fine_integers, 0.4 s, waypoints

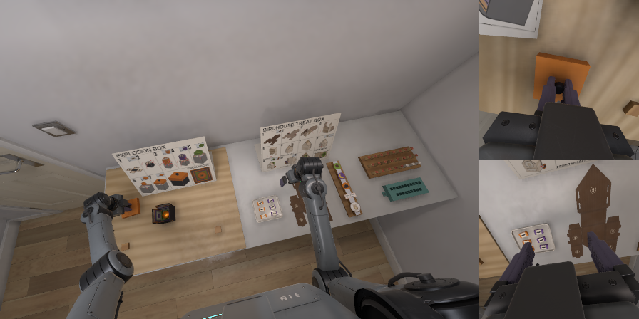R 359 -293 202, 0 0 -100, 0 -100 0, 94. L 426 546 47, 1 0 -100, -99 -10 -1, 16. Base. Camera 215 -11 989, 35 -7 -93, -20 -98 0
35872,-29321,20172,31416,0,3,9400,42646,54649,4740,-23315,20990,-79,1632,0,0,0

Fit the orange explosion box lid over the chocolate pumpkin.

35859,-29321,20171,31416,0,1,9400,42469,54082,11158,-23321,20989,-75,12,-15,-15,5
